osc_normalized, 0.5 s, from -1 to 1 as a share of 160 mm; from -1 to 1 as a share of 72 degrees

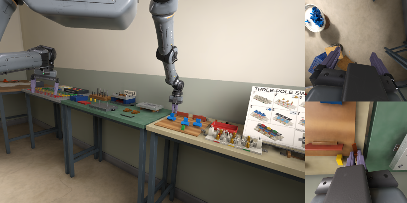R 583 -422 18, 5 4 -100, 37 93 6, 11. L 314 358 177, 10 20 -97, 38 -91 -15, 94. Base. Camera -573 -210 334, 98 -4 -21, -3 -100 5

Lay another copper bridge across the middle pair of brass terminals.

[-0.009, -0.009, 0.265, 0.000, 0.000, 0.000, 1.00, 0.000, 0.000, 0.000, 0.000, 0.000, 0.000, -1.00, 0.000, 0.000, 0.000]
